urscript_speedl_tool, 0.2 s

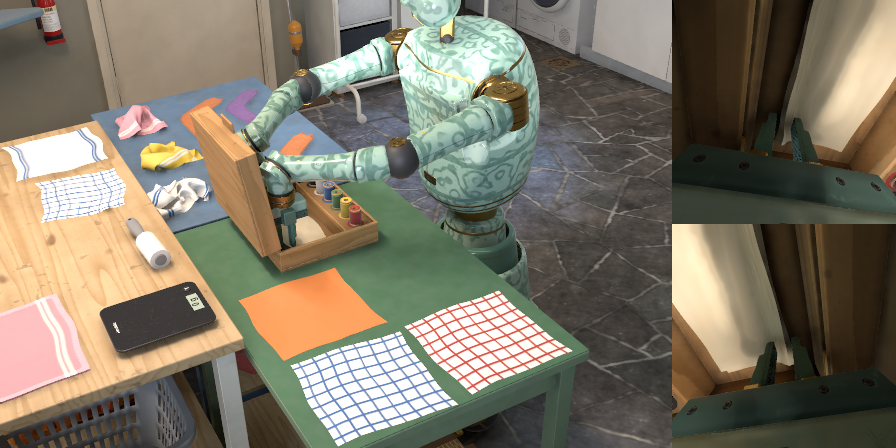R -265 1131 1924, -2 100 -1, -89 -3 -45, 22. L -185 1133 1765, 1 100 0, 89 -1 46, 22. Base. Camera 1966, -3 52 85, 100 5 0

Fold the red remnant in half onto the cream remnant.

speedl(in_tool([-0.001, -0.001, -0.011, 0.00, 0.00, 0.00]), a=5) # right
rq_move(204) # right
speedl(in_tool([-0.001, 0.001, -0.008, 0.00, 0.00, 0.00]), a=5) # left
rq_move(204) # left
set_base([0.000, 0.000, 0.00])
